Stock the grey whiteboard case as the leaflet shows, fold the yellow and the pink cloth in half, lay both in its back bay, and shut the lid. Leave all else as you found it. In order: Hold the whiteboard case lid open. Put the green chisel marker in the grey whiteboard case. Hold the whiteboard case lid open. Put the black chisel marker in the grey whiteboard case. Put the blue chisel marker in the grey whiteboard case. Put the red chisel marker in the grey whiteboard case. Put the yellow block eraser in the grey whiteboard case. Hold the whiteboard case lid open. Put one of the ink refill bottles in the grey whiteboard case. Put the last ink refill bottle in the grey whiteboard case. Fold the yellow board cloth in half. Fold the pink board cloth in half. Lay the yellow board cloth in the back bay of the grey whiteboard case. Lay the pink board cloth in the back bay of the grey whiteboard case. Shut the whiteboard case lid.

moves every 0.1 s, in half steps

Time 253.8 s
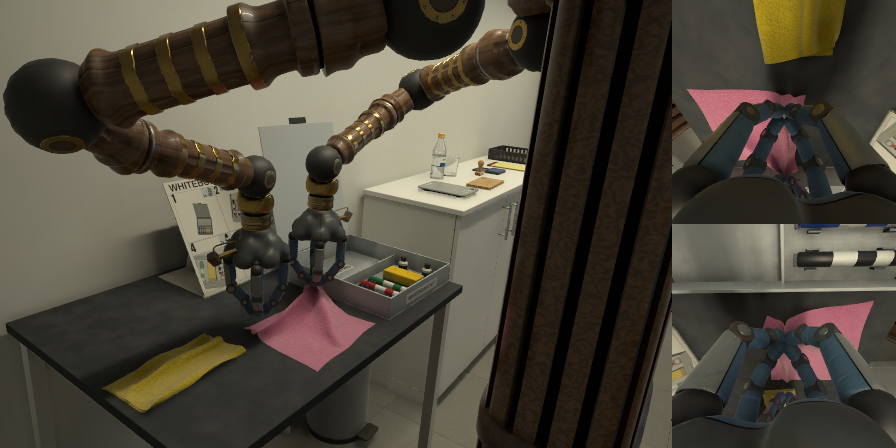C517 R495624522497600497510497401004t500487675i512502673m500510672r492499671e559512596 L466624486503600503401503489006t500513679i513500679m500487679r487500679e419517398

R495528504500498500500 L494526506r501500500
R495542504t500513492m500485491 L493538508
R498546503 L496542502
R503542499 L504542498
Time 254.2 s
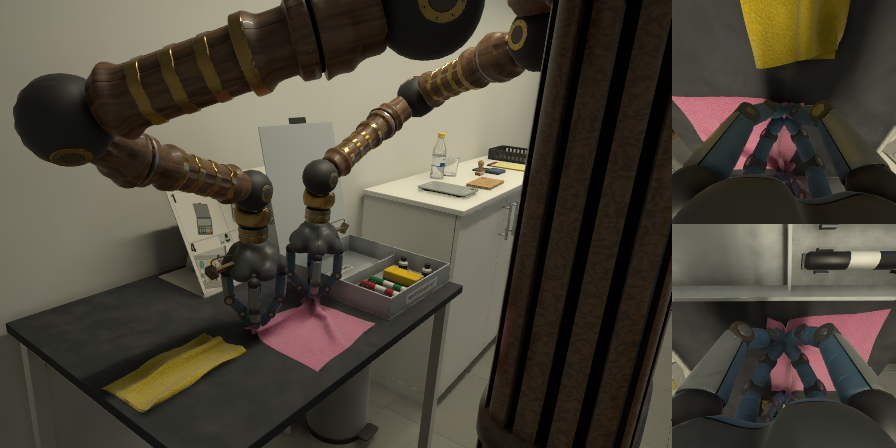C517 R493633523497600497511497401004t500487675i512502673m500510672r492498671e559517595 L465633487503600503401503489007t500513680i513500679m500487680r487500679e421521399

R510536492i482498489 L509536493
R508524491t500510494i486498492m500489494r510502495 L511524493t500504499i504500499m500496499r496500499
R502508492498502503500t500508496i490498495m500493496r506502497 L508510498503500499500t500506500i507500500m501492500r493500500
R499500495495500504500t500506496i491498495m500494496r505502497 L505502503505500499500t500503500i504500500m501494500r496499500
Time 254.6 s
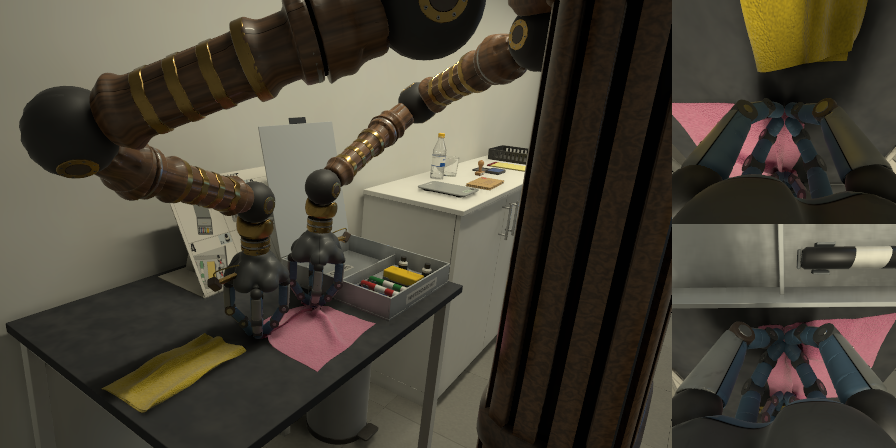C517 R494637521496600496510496401004t500487676i512502674m500510673r492498672e559521594 L466637487503600504401504489012t500516678i515501678m500484678r483500678e422524399

R499498495495500504500t500500499i499498499m500501500r497502501 L506498506507500497500t500508501i510499501m501489501r493499501
R497496493495500504500t500492502i508498503m500510504r488502505 L507498504505500496500r496500500
R497496493495500504500t500484503i517498504m500518505r480502506 L507498504505500496500t500514500i515499501m500485501r491500500
R498498496495500504500t500489503i512500504m500512504r486501505 L506498506505500496500t500508501i509499501m500492501r497500500
